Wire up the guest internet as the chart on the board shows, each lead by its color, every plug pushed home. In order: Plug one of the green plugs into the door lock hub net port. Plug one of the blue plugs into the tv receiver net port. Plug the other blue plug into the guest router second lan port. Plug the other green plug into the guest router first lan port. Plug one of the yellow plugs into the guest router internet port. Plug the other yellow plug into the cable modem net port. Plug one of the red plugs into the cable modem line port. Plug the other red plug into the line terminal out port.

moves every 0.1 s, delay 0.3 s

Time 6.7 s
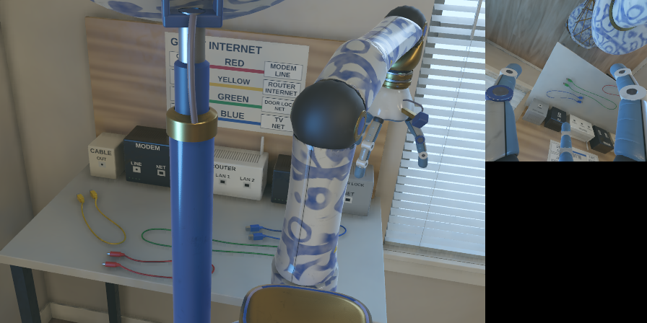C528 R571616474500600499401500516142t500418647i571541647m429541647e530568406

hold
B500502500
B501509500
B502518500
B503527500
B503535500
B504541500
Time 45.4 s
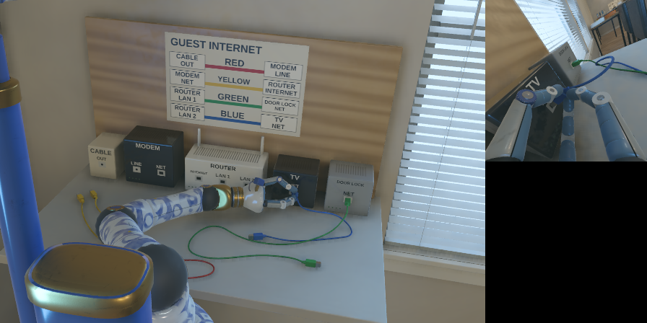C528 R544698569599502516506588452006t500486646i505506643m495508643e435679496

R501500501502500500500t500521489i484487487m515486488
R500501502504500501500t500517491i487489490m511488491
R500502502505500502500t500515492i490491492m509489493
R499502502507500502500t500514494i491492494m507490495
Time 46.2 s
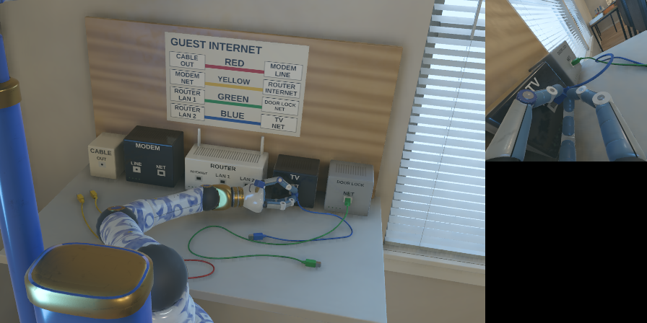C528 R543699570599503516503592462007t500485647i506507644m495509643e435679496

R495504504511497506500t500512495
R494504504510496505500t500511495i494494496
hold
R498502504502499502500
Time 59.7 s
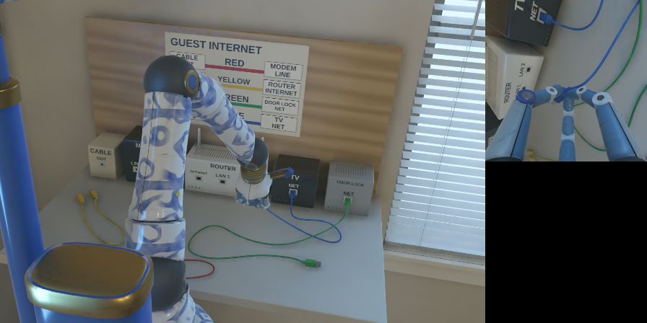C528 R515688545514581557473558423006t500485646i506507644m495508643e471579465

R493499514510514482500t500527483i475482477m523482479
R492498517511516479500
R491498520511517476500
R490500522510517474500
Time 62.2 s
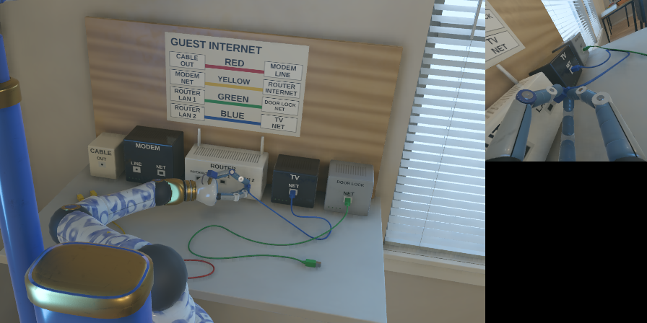C528 R509695572596506527508588453006t500485646i506507644m495508643e413672484

R499504504
R499503504502500500500
R499503503502500500500
R499504503502500501500
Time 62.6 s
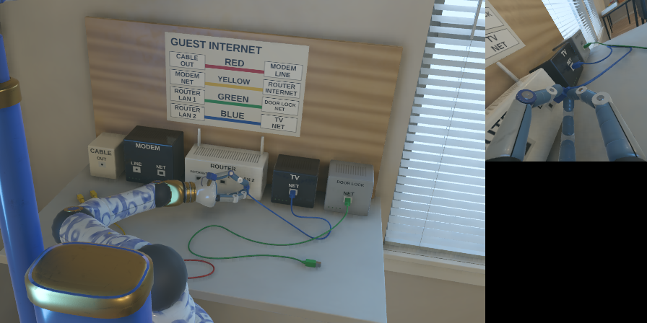C528 R508697573596506528508589455006t500485646i506507644m495508643e415674484

R498504503502499501500
R499504503
R500502503501500500500
R502501503
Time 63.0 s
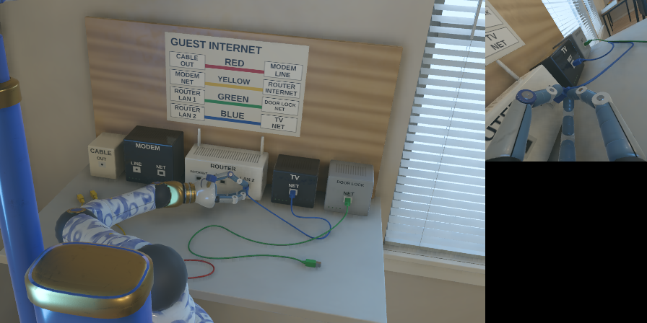C528 R508699575596506529507591458006t500485646i506507644m495508643e416675485

R502501502
R501501502
R501501502
R502502502
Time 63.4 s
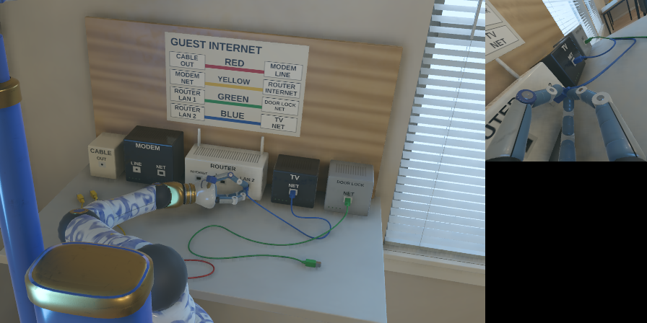C528 R508700576596505529507591459006t500485646i506507644m495508643e417676486

R500500500t500522487i481485484m517485486
Rt500523487i480485483m518485485
hold
hold
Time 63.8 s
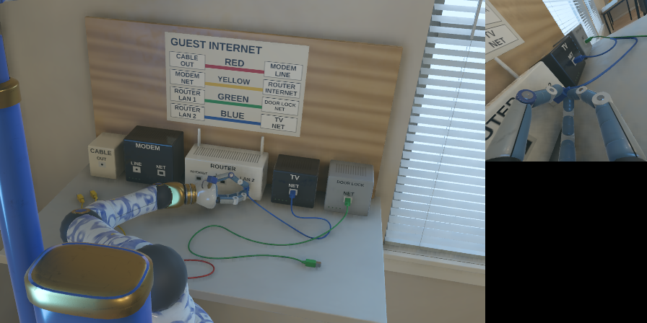C528 R508700576596505529507591459006t500485646i506507644m495508643e417676486

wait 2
R501498499t500520489i483487487m515487488
R503497499
R503497500
R503497501
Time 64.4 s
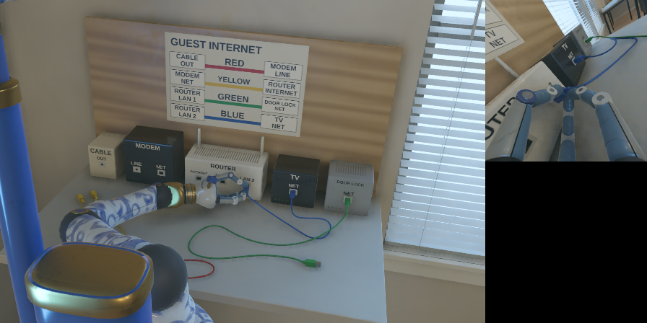C528 R508700576596505529507591459006t500485646i506507644m495508643e417676486

R502497501
Rt500521488i481486485m516485487
Rt500524486i478484482m519484484
Rt500526484i476483479m521482481
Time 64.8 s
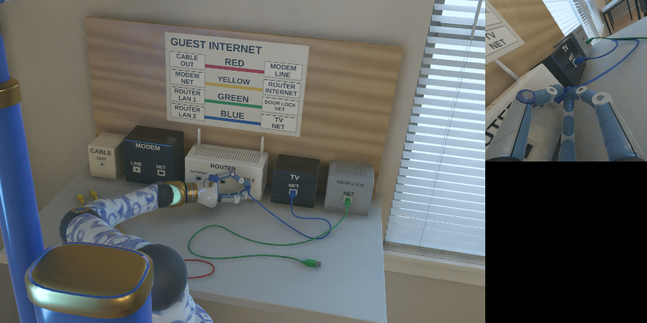C528 R510699576596506529507591459006t500485646i506507644m495508643e417675486

Rt500527483i475482477m522482479
hold
Rt500525485i477484480m520483482
R500500501502500500500t500521488i482486485m515485487
R500501502503500501500t500518491i485488489m512487491
R499501502505500502500t500515492i488490491m509489493
R498502502508500503500t500514493i489491492m507490494
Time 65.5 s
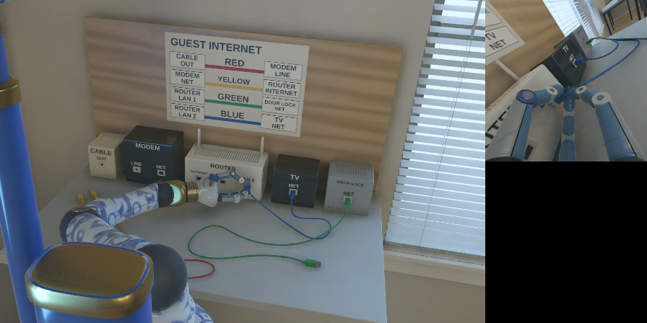C528 R510699576596505529507591459006t500486646i506507644m496508643e418675486

R497503502509501503500t500513494i490492493m506491495
R497504503510501504500t500512494i491492494m505491496
R496505504511500505500t500512495m504492497
R494505505511499505500t500511495i492493495m503492497
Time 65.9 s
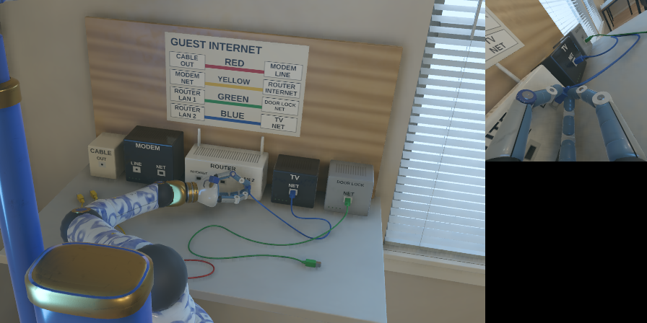C528 R509699576596506529504594467007t500485647i507507645m496508643e418676487

R494505506510499505500
R494505506509499505500
R496503506506499504500
R497501505502499502500
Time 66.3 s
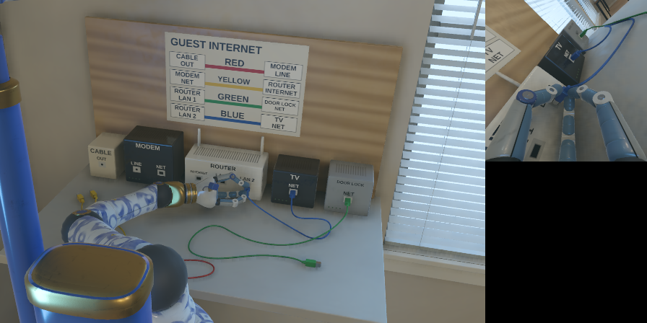C528 R508701577596507529498598482008t500485647i509507645m496508643e418677486

hold
R498501505i491493495m502493497
Rt500514493i488491493m505491495
R498501507t500522488i478486484m514486487
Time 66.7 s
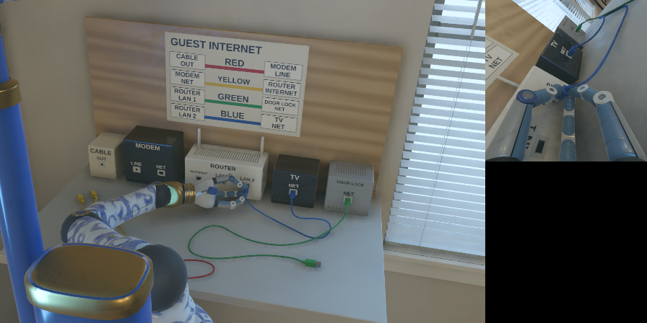C528 R507702577595509529494599489008t500485647i509507645m496508643e418677486

R498501509500498500500t500528482i471481476m522481479
R498501511i471481475
R497501513499497500500t500528482
R496502514
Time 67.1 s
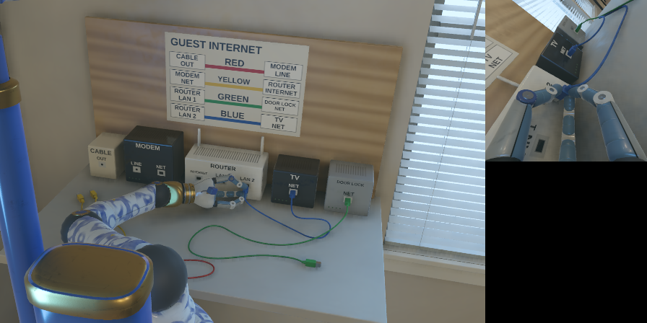C528 R507702577595509528494599489008t500485647i510507645m497508643e419677486

R496503515
R497504515
R497504515
Rm514483483
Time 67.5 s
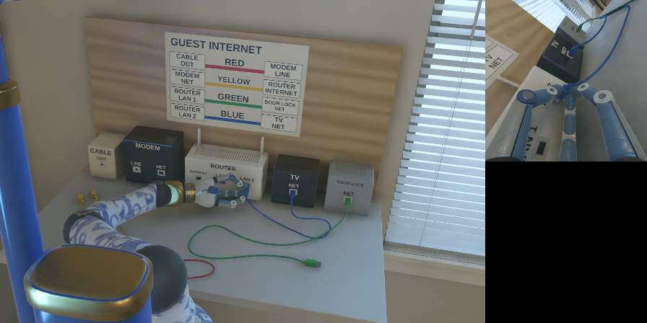C528 R507701578595509528494599490008t500485647i512507646m501508641e420677487

hold
R502504506
hold
hold
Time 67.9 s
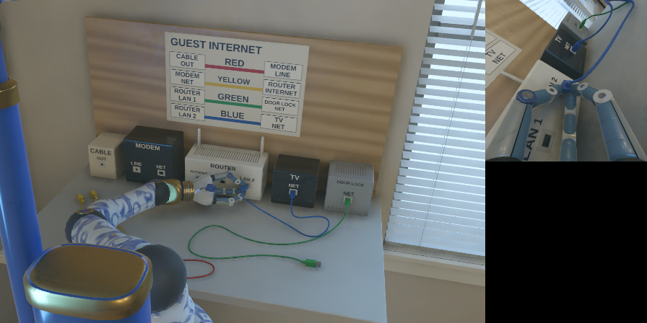C528 R506701580595508530494599490008t500485647i512505646m503507640e420677488

R501504507
R501504509
R502505509
R503506509
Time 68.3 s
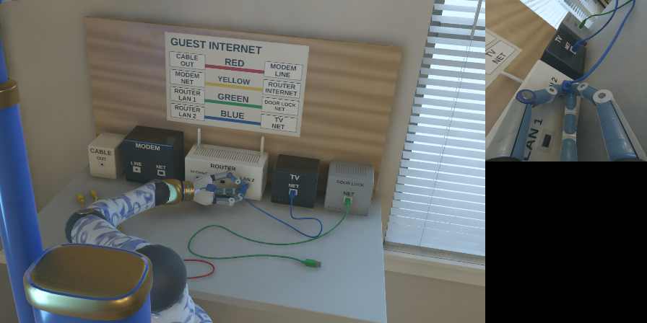C528 R506701580595508530495599490008t500485647i512505646m503507640e420677488

R505506509
R506505509
R506504508
R506503508
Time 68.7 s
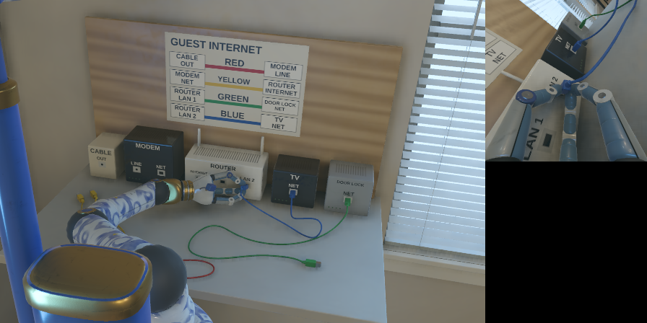C528 R506701581595508530495599490008t500485647i512505646m503507640e421677489

R505503508
R504503508
R503504507
R503505507
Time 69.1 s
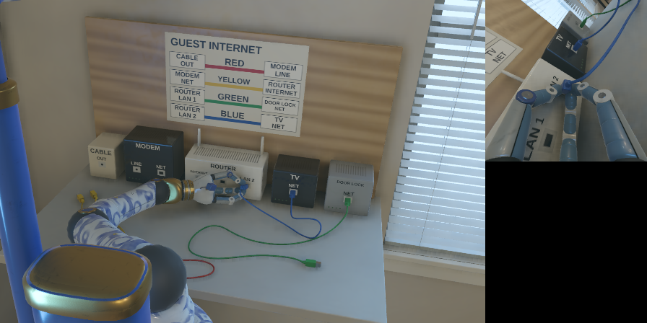C528 R506701582595508530494599490008t500485646i513505646m504507639e421676489

hold
R505505506
hold
hold
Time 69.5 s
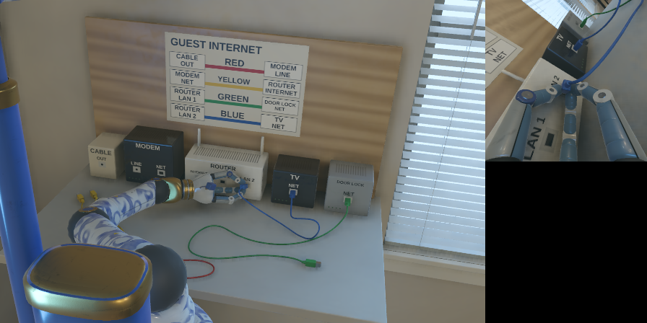C528 R506701582595508530494599490008t500485646i513504645m504507639e422676489

R503505508
R502506509
R503507509
R505508509
R507507508
R509506508m513484485
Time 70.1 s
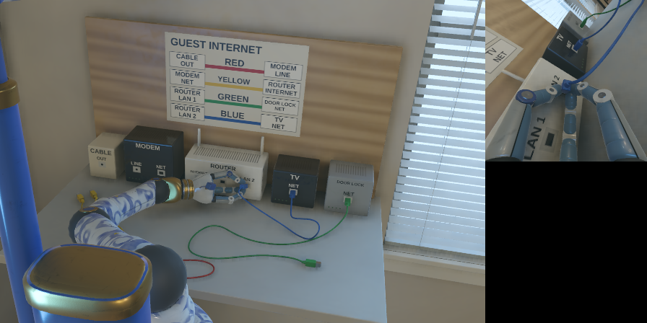C528 R506701582595508530495599490008t500485646i513504645m504506639e422676489

R509505509
R508503509
R507502509
R505502509
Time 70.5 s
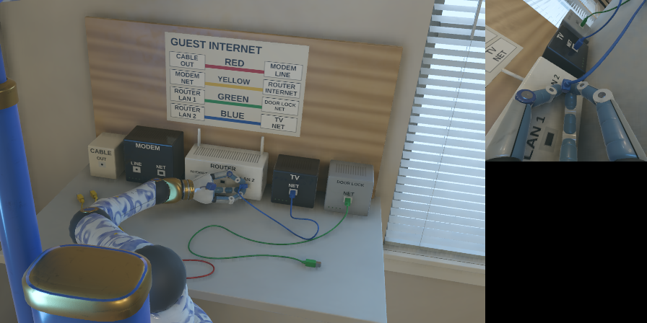C528 R506701583595508530495599490009t500485647i513504645m504506639e422676489

R503503509
R502504509
R504505509
R506505508e508504504
